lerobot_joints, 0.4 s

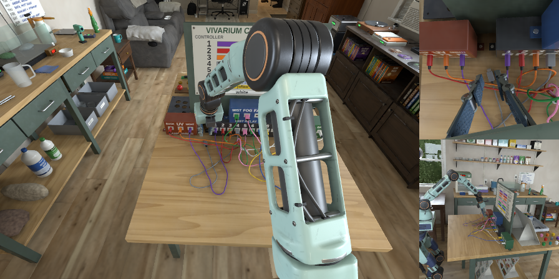R joints -9 40 10 92 -15 28 13, 647 182 88, 35 9 -93, 26 -96 0, 28. Torso joints 379. Base. Camera 2 139 669, 72 3 -70, 4 -100 0
{"j1.pos": -9.4, "j2.pos": 40.5, "j3.pos": 10.3, "j4.pos": 91.8, "j5.pos": -15.3, "j6.pos": 27.7, "j7.pos": 12.9, "grip.pos": 20, "t1.pos": 379.0, "forward.pos": 0.0, "left.pos": 0.0, "turn_left.pos": 0.0}

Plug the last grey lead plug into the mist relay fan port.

{"j1.pos": -9.3, "j2.pos": 40.8, "j3.pos": 10.2, "j4.pos": 92.0, "j5.pos": -15.3, "j6.pos": 27.0, "j7.pos": 12.8, "grip.pos": 20, "t1.pos": 379.0, "forward.pos": 0.0, "left.pos": 0.0, "turn_left.pos": 0.0}
